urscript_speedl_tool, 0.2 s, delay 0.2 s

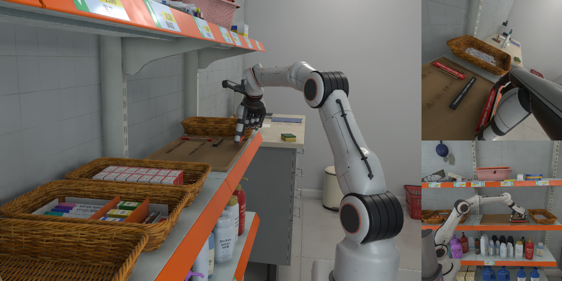R 125 309 1686, -21 98 5, 21 -1 98, 92, tips 21 -11 176, 21 141 178, 9 63 92, -14 59 82, -31 59 74. Base. Camera 357, 0 19 98, 100 -1 0

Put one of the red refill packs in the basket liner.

speedl(in_tool([0.021, -0.237, -0.041, 0.01, 0.00, -0.04]), a=5)
rq_move(112)
set_thumb([0.000, 0.000, 0.000])
set_index([0.000, 0.000, 0.000])
set_middle([0.000, 0.000, 0.000])
set_ring([0.000, 0.000, 0.000])
set_little([0.000, 0.000, 0.000])
set_base([0.000, 0.000, 0.00])
